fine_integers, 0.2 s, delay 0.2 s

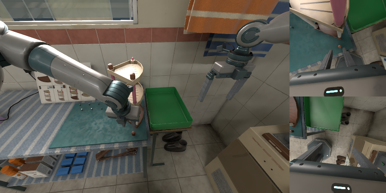R 476 -370 266, 0 0 -100, 0 -100 0, 128. L 460 43 126, 23 -5 -97, -24 -97 -1, 43. Base. Camera 139 -9 583, 76 -7 -64, -9 -100 0
47604,-37048,26632,-31399,-3,29,12800,46016,4287,12555,30731,-3755,3743,4266,0,0,0

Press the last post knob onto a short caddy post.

47602,-37005,26642,-31411,-5,33,12800,46260,3179,6919,30678,-4054,3726,4266,2,2,1
